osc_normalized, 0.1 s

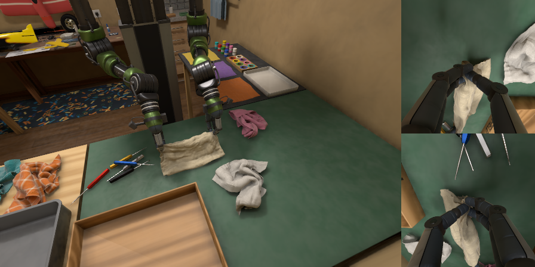R 485 -77 81, 15 0 -99, -99 1 -15, 0, tips 0 -7 144, 12 3 146, -12 3 146. L 486 148 81, 14 0 -99, 99 10 14, 0, tips 0 2 144, 12 0 146, -12 -7 148. Base. Camera 986 -65 600, -68 21 -70, 32 95 -4

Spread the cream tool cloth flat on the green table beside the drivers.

[-0.053, 0.000, -0.040, -0.001, 0.011, 0.000, 1.00, 0.000, 0.000, 0.000, 0.000, 0.000, 0.000, 0.000, 0.000, 0.000, -0.052, 0.002, -0.040, 0.000, 0.016, 0.000, 1.00, 0.000, 0.000, 0.000, 0.000, 0.000, 0.000, 0.000, 0.000, 0.000, 0.000, 0.000, 0.000]
